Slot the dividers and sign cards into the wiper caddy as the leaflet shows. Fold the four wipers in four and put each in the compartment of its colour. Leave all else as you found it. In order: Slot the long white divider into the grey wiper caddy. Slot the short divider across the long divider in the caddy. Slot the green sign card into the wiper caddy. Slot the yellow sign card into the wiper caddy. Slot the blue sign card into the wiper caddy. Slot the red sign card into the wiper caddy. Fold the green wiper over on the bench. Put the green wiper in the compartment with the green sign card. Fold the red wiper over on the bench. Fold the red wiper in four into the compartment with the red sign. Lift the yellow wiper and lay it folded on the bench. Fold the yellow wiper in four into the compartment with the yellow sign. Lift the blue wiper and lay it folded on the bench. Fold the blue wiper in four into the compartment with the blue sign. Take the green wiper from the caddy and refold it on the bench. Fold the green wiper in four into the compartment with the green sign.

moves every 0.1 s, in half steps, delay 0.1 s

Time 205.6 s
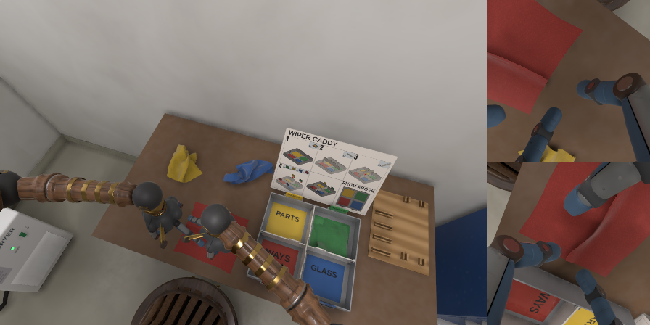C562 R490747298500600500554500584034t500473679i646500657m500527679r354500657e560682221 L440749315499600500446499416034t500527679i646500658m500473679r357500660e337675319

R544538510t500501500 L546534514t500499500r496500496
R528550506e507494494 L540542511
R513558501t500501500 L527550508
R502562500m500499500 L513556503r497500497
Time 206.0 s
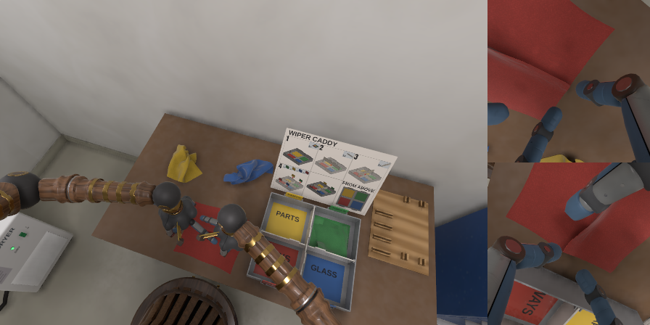C562 R497758300500600500554500584033t500474679i646500657m500526679r354500657e562680219 L449759318499600500446499416032t500526679i646500658m500474679r357500660e346679318

R498556499t500501500 L504554501t500499500m500501500
R497548497 L498546499r497500497
R498532499 L498532499
R498518499 L498518500e502500501
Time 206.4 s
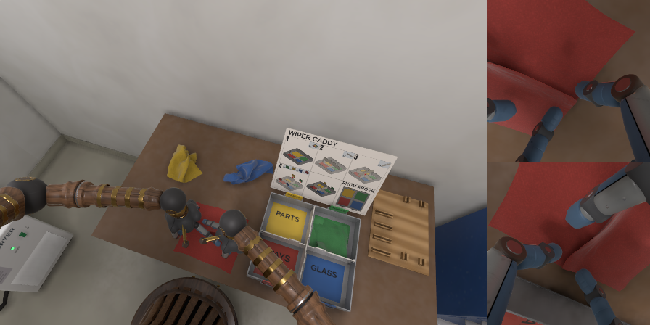C562 R497769300500600500554500584031t500475679i646500657m500525679r354500657e559683218 L450769318500600500446500416031t500525679i646500658m500475679r358500661e348682316

R500508498 Lr497500497
L498500499
hold
R498498499 Lr497500497
hold
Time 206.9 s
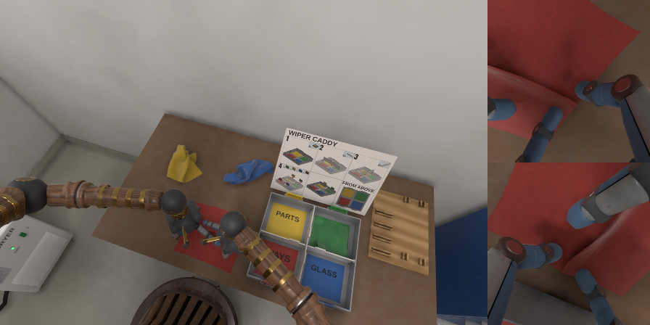C562 R497770300500600500554500584031t500475679i646500657m500525679r354500657e559683218 L450770318500600500446500416031t500525679i646500658m500475679r360500663e347681316

Lr497500497
Lr497500497
R498498500 Lr494500494
hold
R498498499 Lr493500494
hold
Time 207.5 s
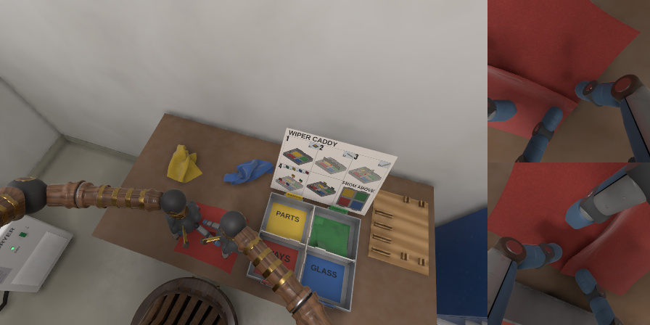C562 R497770300500600500554500584031t500475679i646500657m500525679r354500657e559683218 L450770318500600500446500416031t500525679i646500658m500475679r359500662e347681316

Lr497500497
L498500499r497500497
R498500499 Lr497500497
R498502499 L500502498
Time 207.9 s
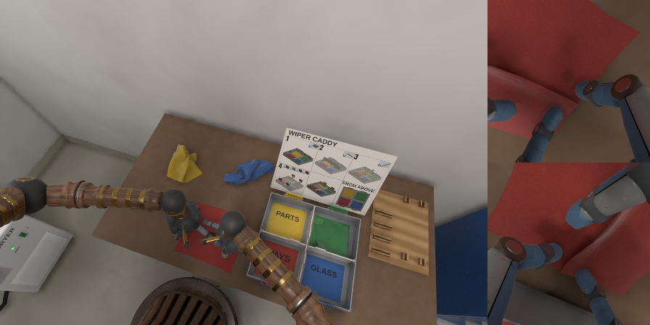C562 R497770300500600500554500584031t500475679i646500657m500525679r354500657e559683218 L450770318500600500446500416031t500525679i646500658m500475679r358500661e347681316

R498504499 L500504498
R500506498 L498506499r495500496
R500506498 L498508499
R498506499 L498508499r497500497
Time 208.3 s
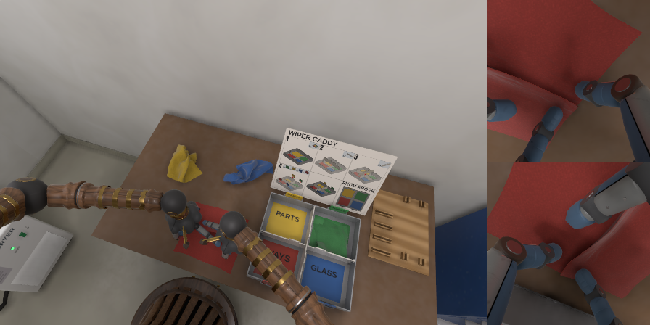C562 R497771300500600500554500584031t500475679i646500657m500525679r354500657e559683218 L450771318500600500446500416031t500525679i646500658m500475679r355500659e348682316

R498506499500498500500 L498506499
R500506498 L498504499
hold
L498506499
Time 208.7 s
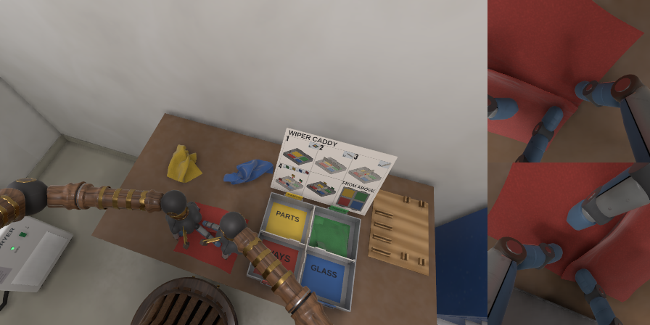C562 R497773300500600500553500585030t500476678i646500657m500525679r354500657e558683218 L450772318500600500446500416030t500524678i646500658m500475679r353500657e348682316

Rt500502499i499500501m500497498r501500500 Lr501500501
Rt500505497i496500503m500492496r503500503
R500502500500500500500t500508496i492500507m500487494r507500506 Lt500501501
R498500499t500509496i492500506m500487494r508500506
R498498499t500507497i492500506m500490495r509500507
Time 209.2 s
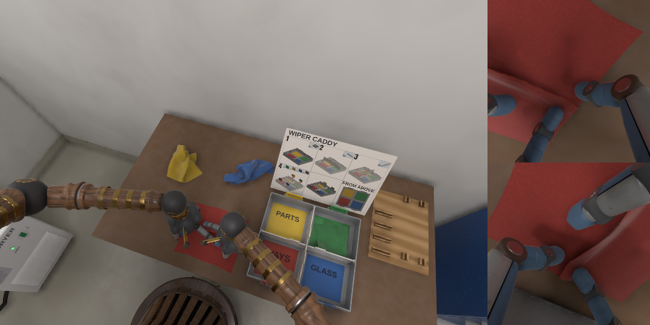C562 R497773300500600500553500584015t500482675i641500662m500516674r361500663e558684218 L450772318500600500446500416029t500524678i646500658m500476678r354500658e348682316

Rt500503499i492500506m500496498r506500504
Rt500499502i492500505m500502502r503500502 Lm501499501
Rt500504499i492500505m500495498r499500499 Lt500496501m500504501
Rt500513492i494500504m500482489r496500497 Lt500496500
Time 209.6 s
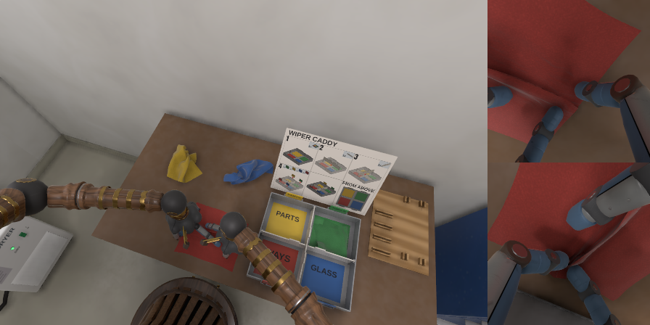C562 R497773300500600500553500585005t500486674i632500668m500511672r372500672e558684218 L450772318500600500446500416029t500524679i646500658m500476678r354500658e348682316

Rt500510494i492500505m500486492r497500498 Lt500495500m500505500
Rt500503499i492500504m500495498r499500499 L498506499t500495500m500505500
Ri495500503 Lm500504500
Rt500504498i496500502 Lt500496501m500504501
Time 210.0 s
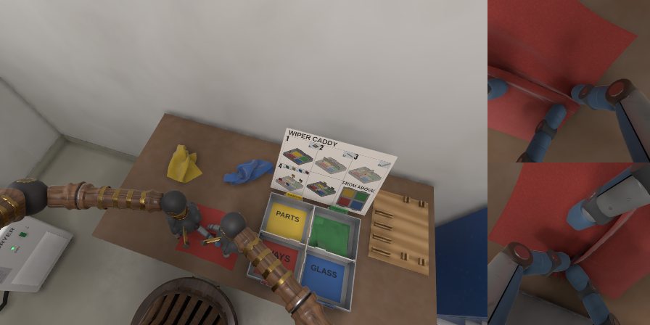C562 R497773300500600500553500585000t500488674i623500674m501508671r373500672e558684218 L450772318500600500446500416016t500517678i646500658m500482678r354500658e348682316

Rt500506497i496500501m499492496 Lt500496501m500504501
Rt500509495i498500501m499488493 Lt500496501m500504501
Rt500512493i498500501m500484490 Lt500496500m500505500
Rt500515490i498500501m500481486 Lt500499500m500505500
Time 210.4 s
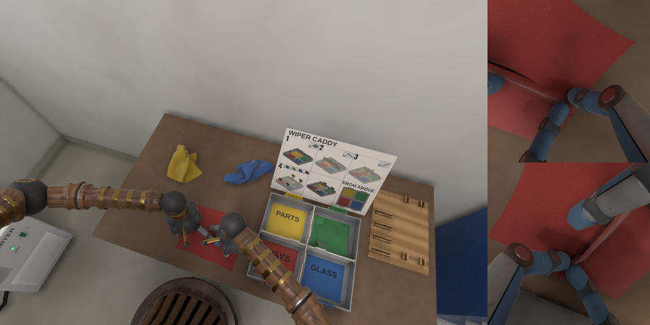C562 R497773300500600500553500585000t500488674i618500676m500508672r375500673e558683218 L450772318500600500446500416004t500511679i646500658m500487679r354500658e348682316

Rt500518488m499477482 Lt500501500m500505500
Rt500520486m499474479 Lm500505501
Lt500489494i498500501m500515491r503500502
Lt500476486i495500504m500529477r507500506
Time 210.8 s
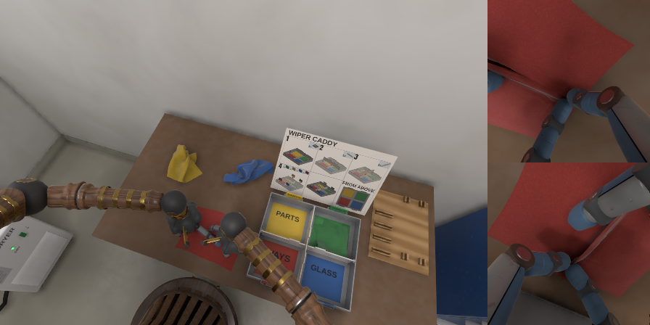C562 R497773300500600500553500585000t500489674i616500677m501507672r375500673e558684218 L450772319500600501446501416000t500511679i646500658m500494680r355500658e348682316

Lt500468478i492500506m500539464r508500506
Li492500506m500538466r508500506
Lt500473480i492500506m500537467r508500506
Li492500506r508500505
